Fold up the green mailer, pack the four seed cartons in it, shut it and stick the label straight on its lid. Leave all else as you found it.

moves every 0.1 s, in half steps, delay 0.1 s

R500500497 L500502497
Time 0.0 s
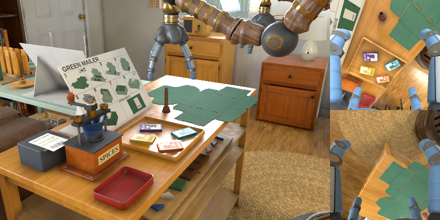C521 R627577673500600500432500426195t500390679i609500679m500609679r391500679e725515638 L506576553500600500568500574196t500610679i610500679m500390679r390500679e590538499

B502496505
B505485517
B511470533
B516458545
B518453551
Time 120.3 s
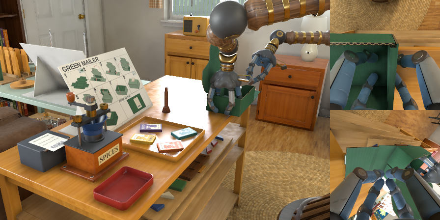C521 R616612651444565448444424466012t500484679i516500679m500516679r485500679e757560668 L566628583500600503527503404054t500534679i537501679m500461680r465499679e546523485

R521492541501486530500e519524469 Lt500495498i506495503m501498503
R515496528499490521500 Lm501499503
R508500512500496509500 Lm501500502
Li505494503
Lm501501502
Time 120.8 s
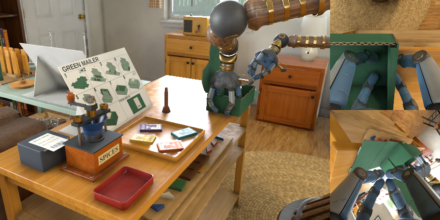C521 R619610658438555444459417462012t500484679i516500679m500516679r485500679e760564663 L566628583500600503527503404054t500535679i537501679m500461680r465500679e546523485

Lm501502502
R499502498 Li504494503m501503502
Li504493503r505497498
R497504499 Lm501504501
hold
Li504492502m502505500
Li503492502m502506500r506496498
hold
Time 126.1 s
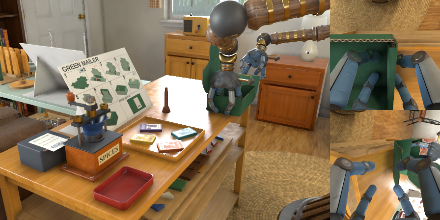C521 R617614670460557428419442499070t500455679i545500679m500545679r455500678e739551681 L566628583500600502526502404050t500534679i534505679m500464679r465499679e546523486

R488536475513502494500 Li512490504m499497503
R479546459513502494500 Lt500496498i511490504
R478516457496500502500e488518493 Li511490504
R479480461482500509500e492522488 Lt500497498m499498502
R479460459e497510495 Li509492503r506497497
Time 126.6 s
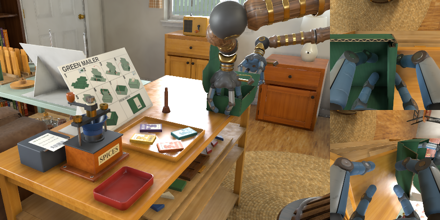C521 R613618661460557428418442500070t500455679i545500679m500545679r455500678e737555679 L566628583501600502527502404050t500534679i537499679m500464679r465500679e546523486

R476456454e497494504
R474454450e494484512 Li507495503m500498502
R472454451502500499500 Li506497503
R472460449507500497500 Lr507497498
R471466447511500495500 Li505499504
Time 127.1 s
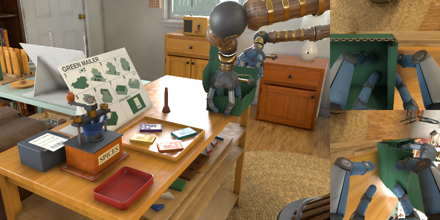C521 R606606649460558429418443499070t500455679i545500679m500545679r455500678e735551682 L566628583501600502527502404050t500535679i538494679m500465679r465500679e546523486

R473476448511500495500e474470521 Li504500504
R476486454509500496500e473476517 Li503501504
R479494459e476490509
R480498463e479502503 Li503502503r507496497
R482504467498500501500e481510498 Li502503503
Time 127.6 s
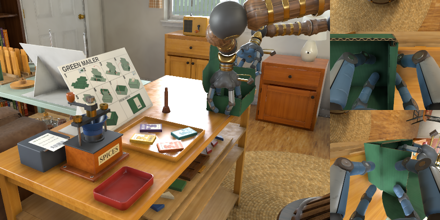C521 R599602637463564433416446495070t500455679i545500678m500545679r455500678e729546685 L567628583501600502527502404050t500535679i537494679m499465679r465500679e546523486

R483510468496500502500i500501501e484516494 Li502504502m501497501
R485518472e483516492 Li501505502
R486526476e484514494 Lt500495499i501506502
R491534480504500498500 Li500507502
R492538484511500495500
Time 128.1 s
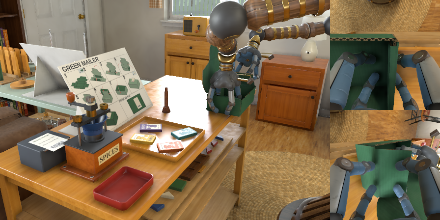C521 R596607631463563432416445495069t500455679i545502679m500544679r455500678e725549684 L567628583502600502527501404051t500535679i538495679m500465679r465500679e546523486

R493532486522500490500 Li499508502
R493524486530500484500i499498500r500500501 Li498509502
R493516486532500483500e437428534 Lt500495498i498510502
R493510486532500483500i498498499r501501501 Li497511502
R493508486533500482500i498498499 Li497512502m502498502
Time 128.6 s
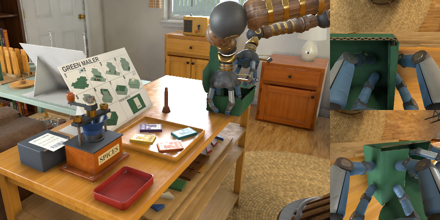C521 R594613628472582450410459484070t500455679i545500679m500545679r454499679e712536691 L567628583502600502527501404051t500535679i537495679m499465679r465500679e546523486

R493508486533500482500 Li496512501r507495497
R494510487532500483500i500499500r501502500 Li496513501
R495512489532500483500e410448501 Li496514500
R495512489533500482500r501502500e402450493 Lt500494497i496515500
R495512489533500482500e400456485 Lr507495497
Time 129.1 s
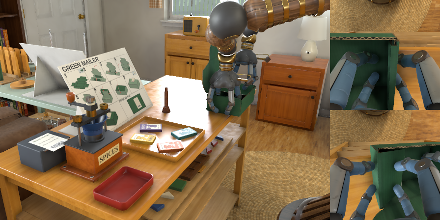C521 R593616627487596476405481475070t500455679i544500678m500545679r455500679e690521693 L566628584501600502528502404050t500535679i533502679m500465679r465500679e546523486

R496516491533500482500i501500501e402460480 Lm501497502
R496520491530500484500 Lt500494498i502506502
R497524493523500487500r501501499 Li503505502
R498530496514500493500 Li504505502
R502536499507500497500r502501499 Li506504502r507495498
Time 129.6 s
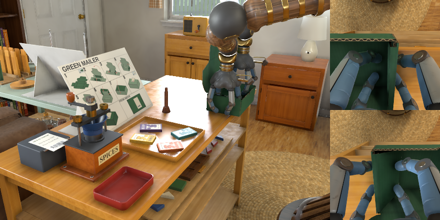C521 R593621626499600499404499473071t500454679i545500679m500545679r455500679e670515687 L566628583500600502527502404050t500534679i530508678m500465679r466500678e546523486

R502534499t500501500i500499500 Li507499503
R500522500t500501501 Li508497503
Li509495503r506495498
R502504499 Li509494503m500498502
Rt500502500 Lt500496499i510493504
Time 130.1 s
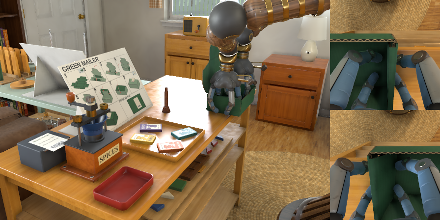C521 R593625626500600500404500473071t500455680i545500679m500545679r455500679e669518686 L566628583500600502527502404050t500533678i531508677m501464678r466499679e546523486

Rt500511497i487500496m500489497r511501497 Lt500497499i510492504m499499503r505496498
R504506503t500523490i470500487m500471488r529500488 Li510495504
R504508505t500533483i456500476m500457477r543500477 Lt500498499i511494504
R502506504t500530484i465499480r540501477 Li511494504m499500502r504496498
R500504500t500527485i478497488m497478488r534503480 Lt500498499i511493504
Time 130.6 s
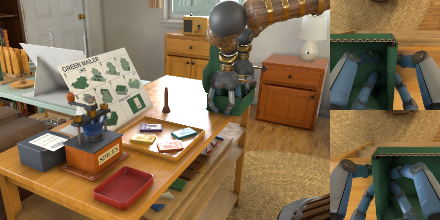C521 R594626628500600500404500473028t500469674i517504667m504517667r473496672e671518687 L566628583500600502527502404050t500534679i533505678m501465679r466500679e546523486

R500504500t500524487i487493495m493488496r529504483 Li511492504
R500502496t500517491i487498493m498489495r520506489 Li510491504m499499502
R500502496t500516492i485500492m499487493r522504487 Lt500498499m498497503
R499504498i484499490m499485491 Li511494505
Rm499485490r521504487 Lm498494504r504496498
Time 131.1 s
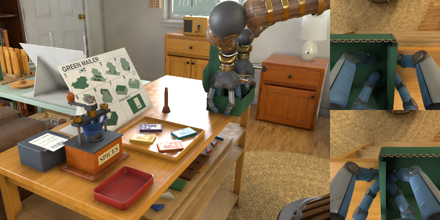C521 R595626629500600500404500473013t500479671i512501667m501512666r483496669e672518687 L566628583500600501527501404045t500534678i533498677m501470678r466500678e546523486

R498506496i483499488m499484489 Li512497505m498492504
Rr520505487 Lt500499500i513499506r504497499
R500506496498500501500 Lm498489505
R501504497493500503500 Li514501506m498488505
R499504498489500505500e524506509 Lt500499500i514501506m499488505r504497499
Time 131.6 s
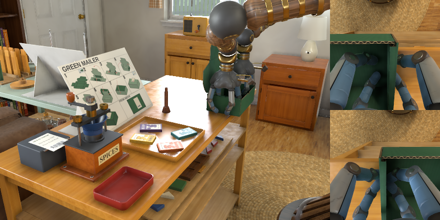C521 R595626629499600498404499473013t500479672i512502667m501512667r483496670e674519688 L566628583501600501527501404045t500534679i534497678m499469678r466500679e546523486

R499504498487500506500t500514492m499483488r519506487 Li514502506m499488505
R501502497486500509500i482499487m499486491 Lt500499500m500487505
R501502497486500509500 Li513502506r503497499
R499502498487500506500i482498486 Lt500499499m502487504
R499502498489500505500i481497485
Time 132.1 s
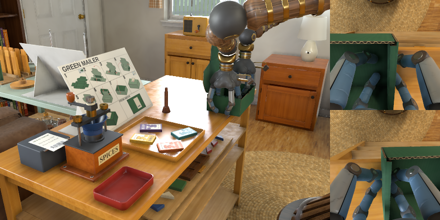C521 R595626629493599488404490473013t500481671i512502668m502513667r483495669e682521690 L566628583501600501527501404049t500535679i536499679m498466679r465500679e546523486

Rm498485490r519507488 Li512501505m503488504
hold
R498502496496502502500i480497484
Rt500512493r519508488 Li511501504m502490503r503496498
Rm499484490 Lm502491503
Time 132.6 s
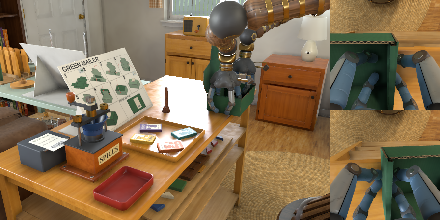C521 R595626630492599486404488474013t500481671i512502668m502513667r484495670e684522691 L566628583501600502527501404051t500535679i536500679m500464679r465500679e546523486

Li510500504
Ri479496483r518509488
Rt501512493 Li509500505
Rt501512493 Lm500492504r503496499
Rt501512493i479496482r518510488
Rt501512493 Lm500493504
Rt501512493 Lm500493504
Rt501511493i478496481
Rt501511493r518511488 Lt500498500
R500502500500500500500t501511493m499485489 Li511501504m499493504
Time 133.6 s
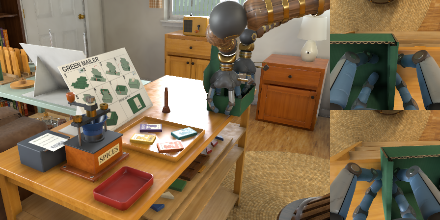C521 R595626630492599486404488474013t500481672i512502668m502513668r484495670e684522691 L566628583501600502527501404052t500535679i534500679m501464679r465500679e546523486

Rt501511493i478495481
Rt501511493 Lm499494503
Rt501511493i477495480 Lr504495499
R500502500500500500500t501511494m499485490r517512489
Rt501511494 Li511501504m498494503
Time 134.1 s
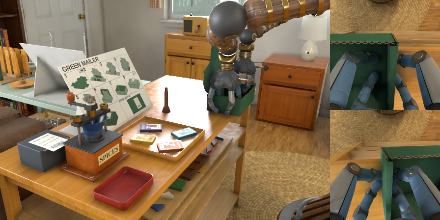C521 R595626630493599487404489474013t500481671i512502668m502513667r484496670e683522691 L566628583501600502527502404051t500535679i535500679m501464679r465500679e546523486

Ri477494480 Lt500498499
Ri477494479 Lm498495503
Rt500508495i483495485m499489493r513504492
Rt500503499i495497496m499497498r504503498 Lm497495503
Rt500499500i502498500m498502500r499500500
Rt500499500i503498500m498503500r498500500 Lm497496503
Rt500499500m498503500
Rt500499500r498500500
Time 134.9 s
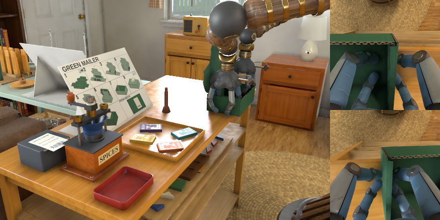C521 R595626630493599487404489474017t500479672i515502668m502516668r483495670e683522691 L566628583500600502527502404051t500535679i535500679m501464679r465500679e546523486

R501498497i500499500m499500500
R500476496502500499500i499500500 Lm496496503
R499452494507500497500t500500499m500498500
R497440495513500494500i498501500m501498500 Lm496496502
R498440496514500491500e462444498
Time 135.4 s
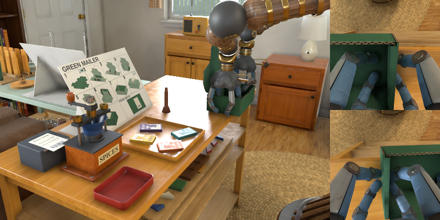C521 R595619629494599490404492473020t500477673i516502668m501516668r481495670e680516691 L566628583500600502527502404051t500535679i535500679m501464679r465500679e546523486

R498440496514500491500t500502499e460446495 Lm496497502r504495498
R500444500512500492500t500502499e466450494
R506468522508500494500t500500501i504500502m500503502r498501502 Li512501504m495497502
R512492539t500493504i511499506m499510506r492503505
R507512530t500490506i515498508m499514508r488503507 Lm495498502
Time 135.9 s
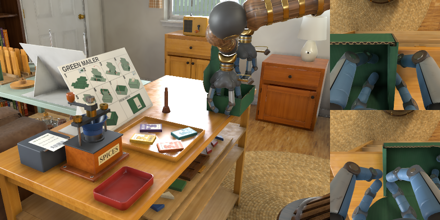C521 R596606632500600500404500473019t500478672i516502669m502517669r480496671e677505691 L566628583501600502527502404051t500535679i535500679m501464679r465500679e546523486

R502522510t500490505i514498507m499514507r488503506
R500522500t500493503i510499505m499510505r492502504
R500518500m499506503r495502503
R500520500t500498501i506500503m499506503r497501501
R501522502i507500504m499508504 Lm494499502
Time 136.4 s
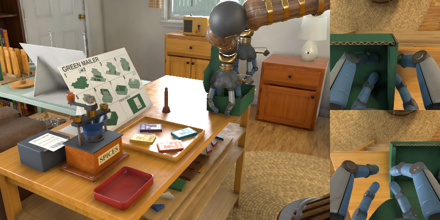C521 R596609635500600500404500473043t500466678i529500676m501529676r467500679e678508691 L567628583500600502527502404051t500535679i535500679m501464679r465500679e546523486

R501522502i509500504m499509504
R503522501502500499500i510500505m499510505
Ri511500505m499512505
Ri512500506m499513506 Lr504494498
R503516501i513500506m499514506 Lt500499500i504501503m497502501r502497499
